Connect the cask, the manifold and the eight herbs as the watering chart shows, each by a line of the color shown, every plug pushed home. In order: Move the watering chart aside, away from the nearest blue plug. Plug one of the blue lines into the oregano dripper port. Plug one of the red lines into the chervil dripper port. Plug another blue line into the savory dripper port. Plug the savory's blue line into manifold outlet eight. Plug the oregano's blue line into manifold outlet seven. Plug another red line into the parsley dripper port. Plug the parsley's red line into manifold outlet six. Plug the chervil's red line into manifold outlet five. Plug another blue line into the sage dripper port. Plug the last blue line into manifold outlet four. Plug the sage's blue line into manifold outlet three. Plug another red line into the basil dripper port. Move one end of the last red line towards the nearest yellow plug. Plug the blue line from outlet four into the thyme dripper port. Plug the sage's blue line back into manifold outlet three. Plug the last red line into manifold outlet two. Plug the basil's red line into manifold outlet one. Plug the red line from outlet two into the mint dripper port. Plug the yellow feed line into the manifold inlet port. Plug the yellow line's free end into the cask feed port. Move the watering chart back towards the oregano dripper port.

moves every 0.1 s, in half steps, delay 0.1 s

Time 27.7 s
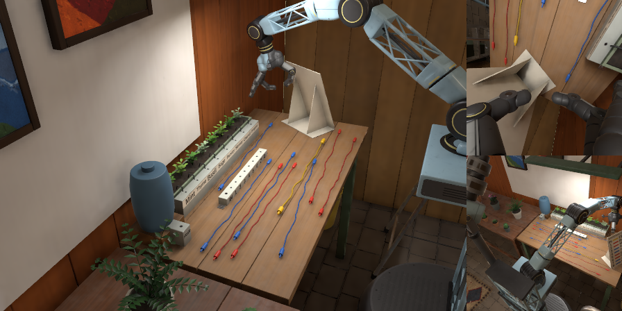C531 R542690699530595501406529518033t500466658i530624657m500523660r470624657e601589621

R486558519503514518500t500505501
R487558517503514518500t500506501
R487558515503512518500t500505500
R485558516503512518500t500500499m500499499
R486556519505510518500t500501498i500498502m500496498r500498502
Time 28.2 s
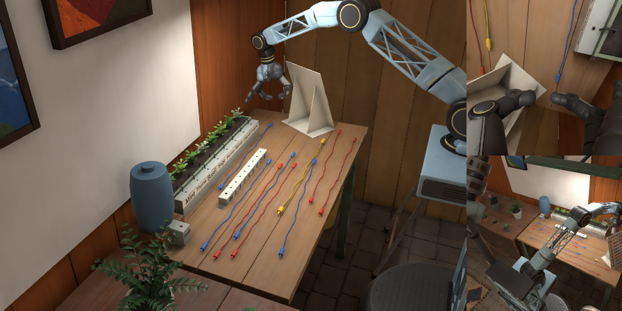C531 R538705703517599500406516531023t500474658i530624657m500521660r470625657e602594627

R487554515505508518500t500501500i500501500m500501500r500501500
R488552513504506516500t500501500m500500501
R490548512502506513500t500503499i500498502m500498499r500497502
R493544510502504509500t500502500i500499500m500501500r500499500
R494540507502502507500r500503497
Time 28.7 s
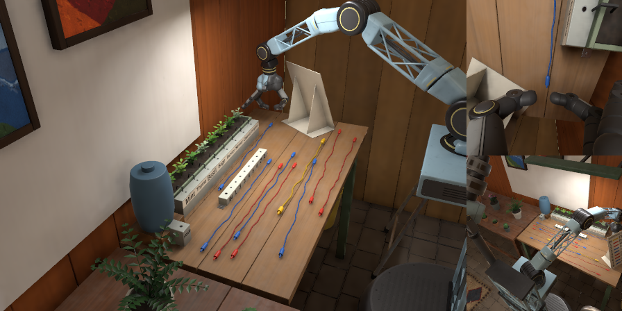C531 R535719708504600502408503539020t500475657i530624658m500519660r470623659e603598631

R494534505i500503497m500502501r500503497
R498530501i500503497
R498526501501500502500i500503497r500503497
R500522500i500503497r500503497
R500512500i500503497r500507494
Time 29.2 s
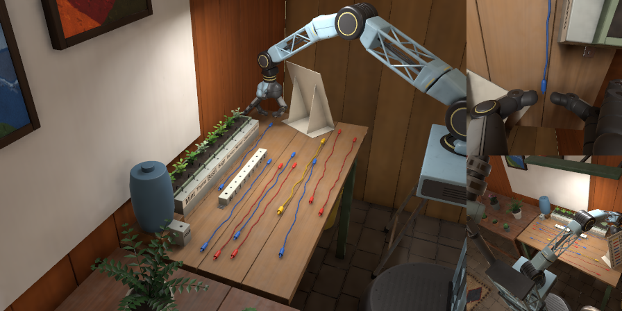C531 R533728709501600503408500540020t500477658i530620661m500520660r470618663e603603633

Ri500503497
R500500500r500507493
Ri500503497r500503497
Ri500503497
hold
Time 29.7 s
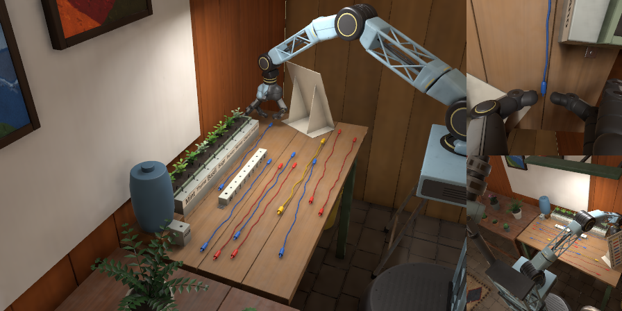C531 R534730709500600503408499540020t500477657i530617663m500520660r470622659e603603633

Rr500504496
Ri500506495
Ri500506495
hold
R500504500i500505496
R498524501500504500500i500505496
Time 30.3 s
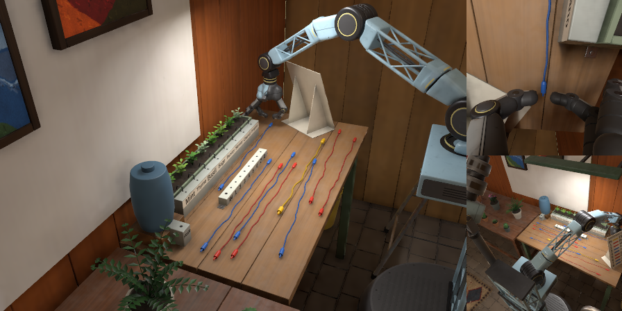C531 R534729709500600503408499540020t500477657i530618663m500520660r470622659e603603633

R497544503501506498500i500505496
R498548501i500504496
R500538500
R500526500i500503497
R500520500i500505496
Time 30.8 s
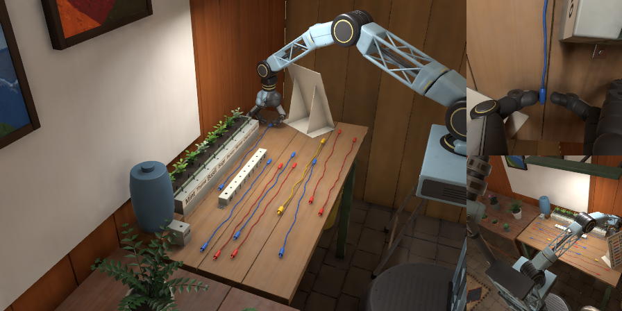C531 R533738709501600503409500542020t500477657i530621660m500520660r470622659e600609635

R500512500
Ri500503497
hold
R500500500
hold
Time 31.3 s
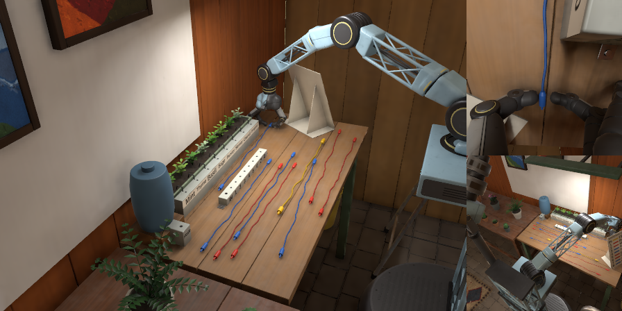C531 R533741709501600503409500542020t500477657i530625656m500520660r470622659e600611635

R500502500
R500504500
R500504500
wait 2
Rt500503500m500497500r500503497
Rt500505500m500495500
hold
Rt500504501m500496501r500503497
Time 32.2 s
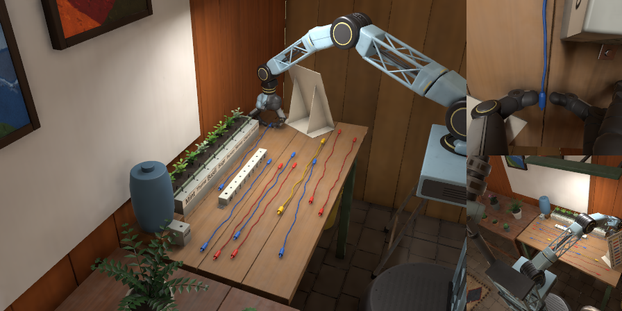C531 R533741709501600503409500542015t500479657i530625656m500518659r470622660e600611635

Rt500503501m500496501
Rt500503500m500496500
Rt500501499i500499501m500497498
Rt500506496i500494505m500489493r500501499
Rt500510493i500493506m500482488r500497502
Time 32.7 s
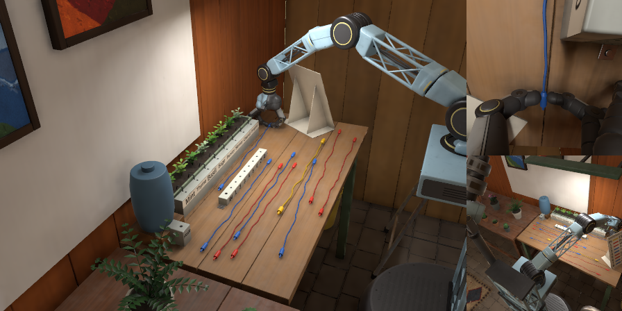C531 R533741709501600503409500542008t500483658i530625656m500514660r470621661e600611635

Rt500512493i500493506m500480488r500494505
Rt500513493i500492506r500492506
Ri500492506m500481489r500493505
R502504499i500492506m500480489r500493505
Ri500492506r500492505
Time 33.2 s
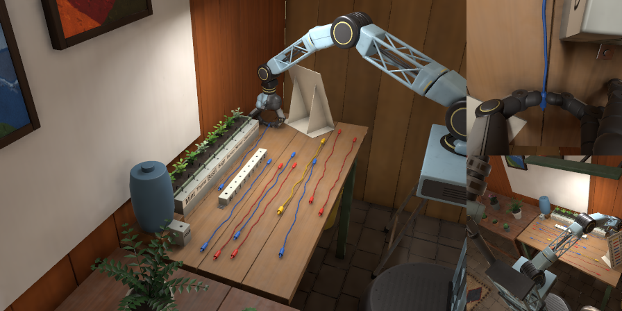C531 R533741709500600504409498542004t500484657i530618663m500512659r470615665e600610635

hold
Ri500492505m500480488r500492505
R502504499i500492505r500492505
R503498497
R503488497i500492505r500492505
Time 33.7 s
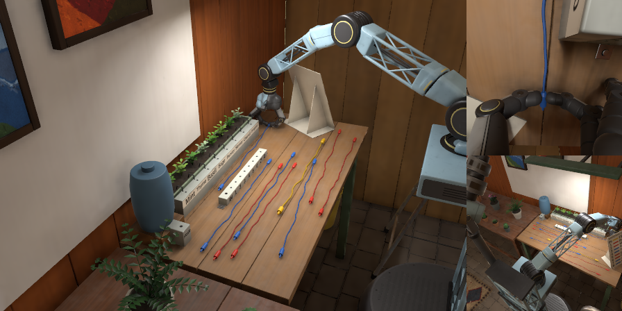C531 R533741710499600504409497542004t500484657i530614665m500512659r470611668e600610635

R502478499i500492505r500492505
R500468500i500492505r500492504
R500458500i500492505
R500462500i500491504r500496502
Ri500493503r500495502
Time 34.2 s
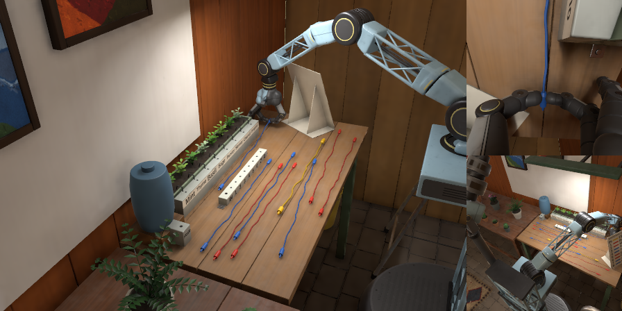C531 R533734709501600504409499542004t500484657i530603673m500512659r470600674e601607634

Ri500495502
R500500500
hold
hold
hold
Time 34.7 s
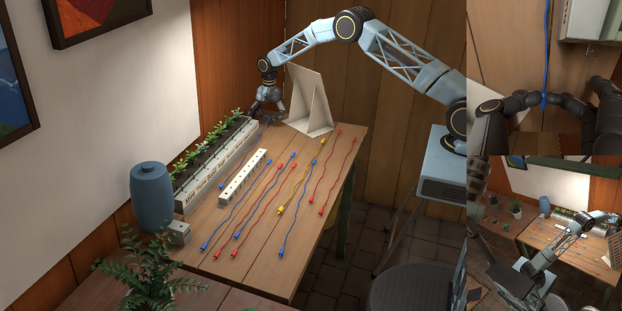C531 R533732709501600503409500542004t500484657i530595676m500512659r470595676e601605633

R501470496499504504500
R499438489498510508500
R496408472497520516500
R489406451495528524500
R488408436497534530500e566388465
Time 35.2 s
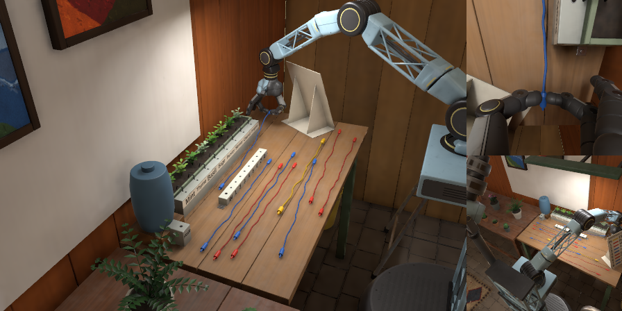C531 R533721707496600503413495549004t500484657i530595676m500512659r470595676e605596631

R489412430501536534500e571388458
R490420428504536535500
R487426425506536537500
R490430422508536536500
R493432423510536536500
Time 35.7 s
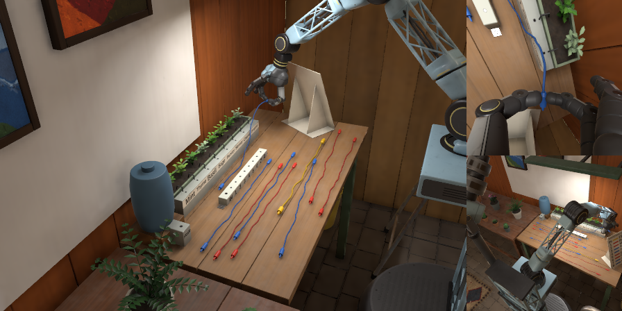C531 R528700689468594511437471572004t500484657i530595676m500512659r470595676e621568618

R492436422513534533500
R492444427514532529500
R493452433514528525500
R497464447513522519500
R498472458511518514500
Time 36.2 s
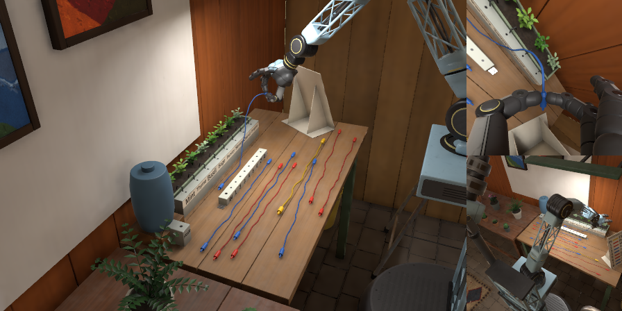C531 R526684671450580534472448581004t500484657i530595676m500512659r470595676e628550595

R497476462509516511500
R497474462509516511500e482484426
R497474460509516511500e484486427
R497476460510518509500e485488431
R497476460510518509500
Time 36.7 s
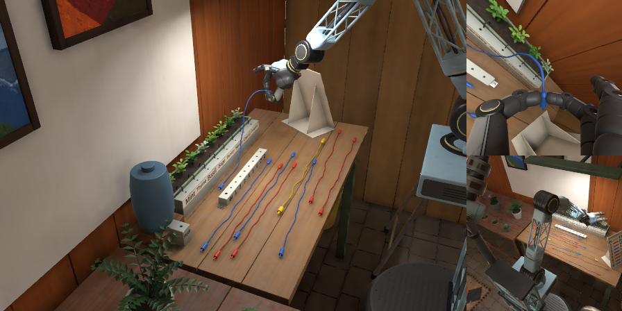C531 R525676661448570548491439579004t500484657i530595676m500512659r470595676e625545577

R498474458512518510500e493492438
R499476454512518510500e495494438
R500474452510518507500e493494438
R497472445510520507500e495494438
R497468439512524510500
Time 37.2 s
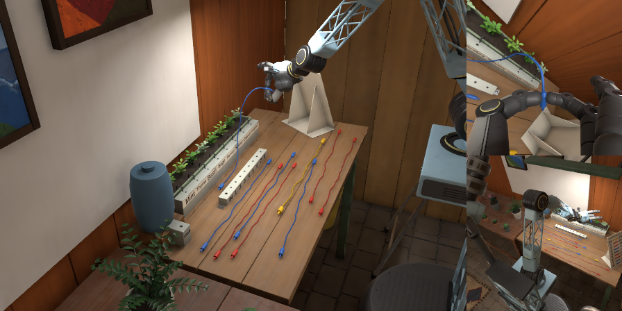C531 R525670650451561562509433573004t500484657i530595676m500512659r470595676e624542562

R498468429513528512500
R498460414513532512500
R501454398513536514500
R502450388510538515500
R500450385508540517500
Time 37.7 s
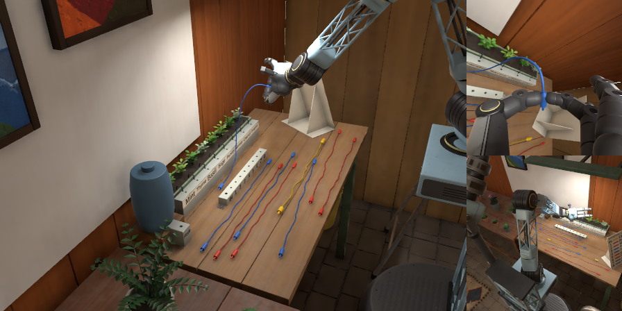C531 R526659630463549579534428561004t500484657i530595676m500512659r470595676e626541547

R500452385505540520500
R501454384503540524500
R501454382505538526500
R501454382504538530500
R503456384505536533500
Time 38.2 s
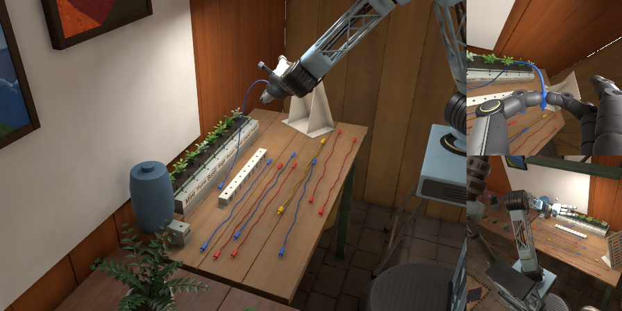C531 R528647601483541590565436541004t500484657i530595676m500512659r470595676e626541536

R503458384506536535500
R503458384508536538500
R501458384510534538500e476524441
R503460384512534539500
R503460384514534537500
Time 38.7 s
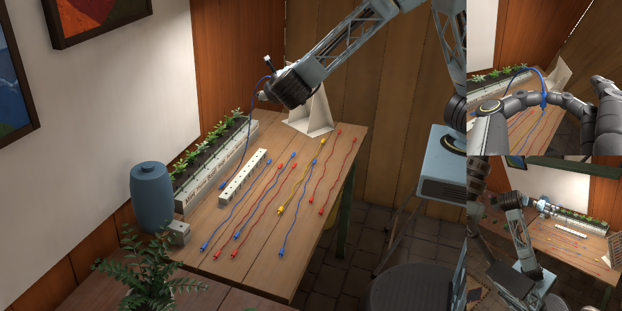C531 R529635572500533594591460514004t500484657i530595676m500512659r470595676e622545524

R503460384516532536500
R503460382517532534500
R505460378518530532500
R499462383517528526500e467550428
R489470395516522517500e472558412
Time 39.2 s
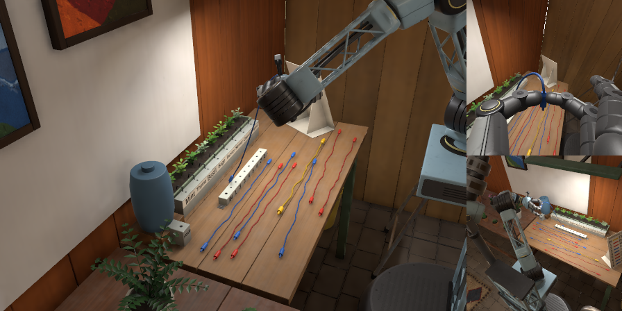C531 R532625541517524596598490485004t500484657i530595676m500512659r470595676e616553509

R484480420512514510500e481556417
R487492459e490534449
R494496492504502501500
hold
hold
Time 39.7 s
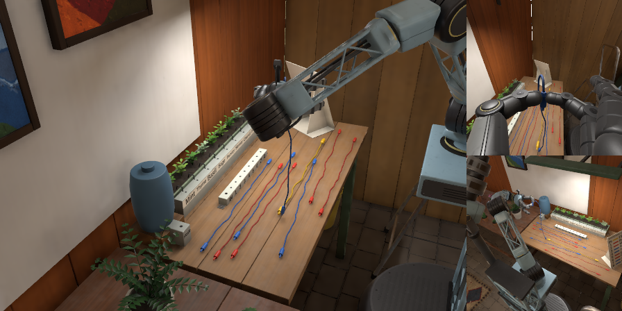C531 R530620525526518595596500473004t500484657i530595676m500512659r470595676e612562494

hold
hold
hold
hold
R468520524502494499500e489518480
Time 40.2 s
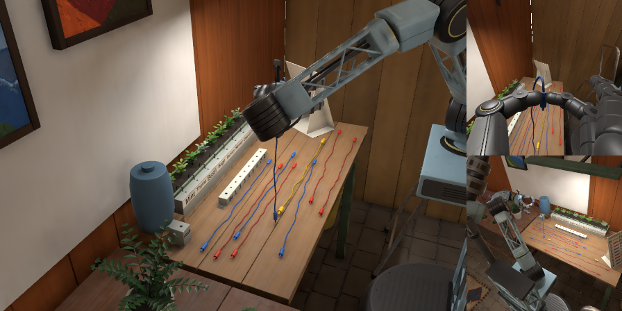C531 R529620525526517595596500473004t500484657i530595676m500512659r470595676e612562494

R435538550502488499500e473532479
R416554571502486499500e460536494
R417556584502484501500
R420556593502480501500
R420556593504476501500m500480487
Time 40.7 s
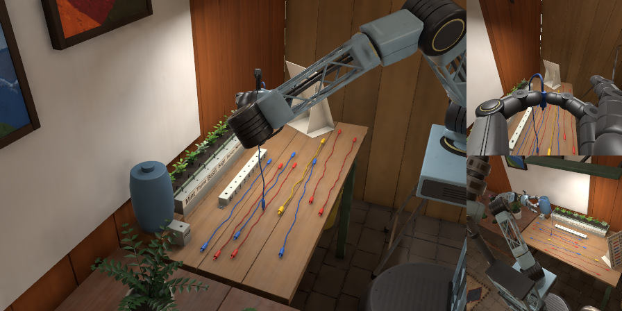C531 R515630538519515597598500481004t500484657i530595676m500512659r470595676e604569493

R421554598504476499500
R426552601502476499500e469516522
R431548607502474501500e474510526
R439542609502472501500e479504529
R449536618502472501500e484498535
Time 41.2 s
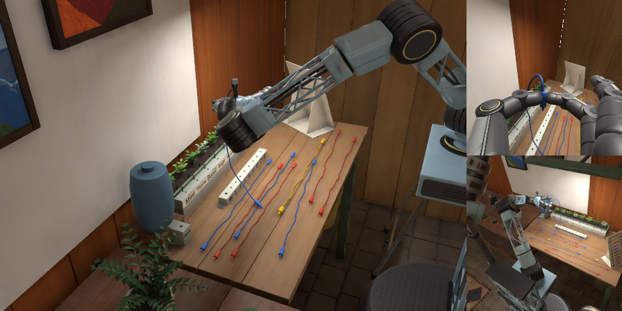C531 R495643563501512599600500499004t500484657i530595676m500512659r470595676e594575499

R459528624502472501500
R477520629504472501500
R491518629504472501500
R508520629502472501500
R519524627502472501500e505480533
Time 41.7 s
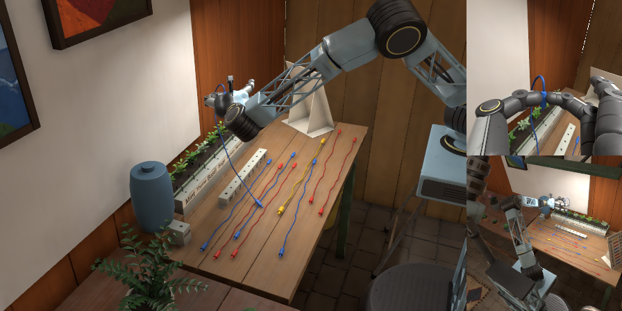C531 R486650594479508597598500521004t500484657i530595676m500512659r470595676e591574508

R529530621502474501500
R533538614502474501500
R537544607502476501500
R539546601502478501500
R538552597502478501500
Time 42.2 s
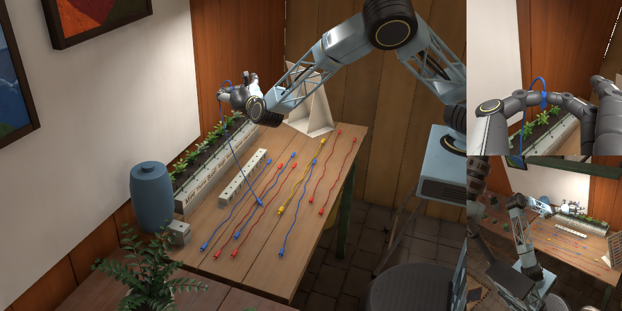C531 R492658624458505591591500542004t500484657i530595676m500512659r470595676e589572517

R540558597502480501500
R543564600502480501500e454532570
R543568600502480501500e452542580
R543572600502480501500e451550590
R544574598501480502500e450558598
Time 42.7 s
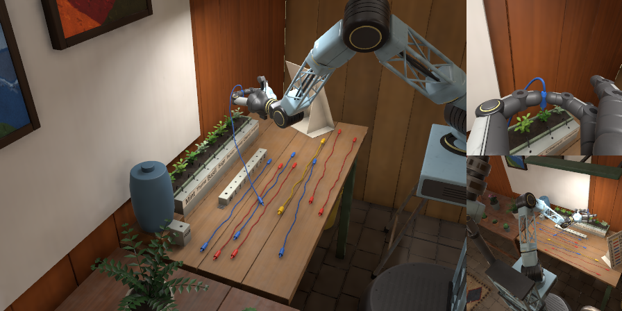C531 R502673649443502582582499557004t500484657i530595676m500512659r470595676e579579533

R545578597501480502500e449566602
R539580593502482501500e454576601
R530580584502486501500e458580592
R520578568502490501500e467576582
R506570550500492500500e478562575
